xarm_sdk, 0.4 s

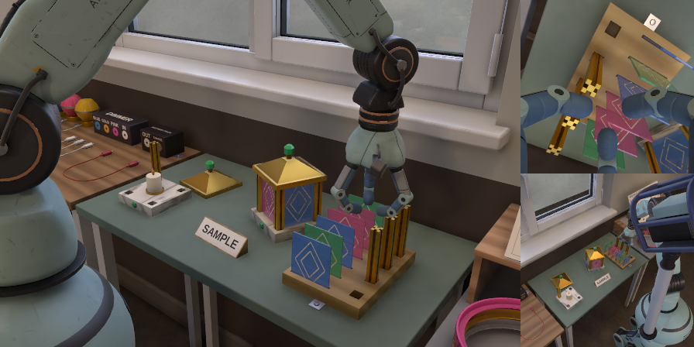R 425 -239 156, 0 1 -100, -1 100 1, 28, tips 0 -22 132, 19 11 132, -19 11 132. Base. Camera -244 -576 547, 69 60 -41, 65 -76 -1
arm.set_servo_cartesian([424.5, -238.6, 156.2, 179.3, -0.1, -179.3])
arm.set_gripper_position(170)
arm.move_thumb(0.0, -22.4, 132.3)
arm.move_index(19.2, 11.1, 131.9)
arm.move_middle(-19.0, 11.1, 132.2)
base.move(0.0, 0.0, 0.0)

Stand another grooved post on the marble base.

arm.set_servo_cartesian([423.6, -257.6, 144.5, 179.8, 0.0, -179.3])
arm.set_gripper_position(169)
arm.move_thumb(0.0, -21.7, 131.5)
arm.move_index(19.4, 11.3, 132.0)
arm.move_middle(-19.0, 10.5, 132.1)
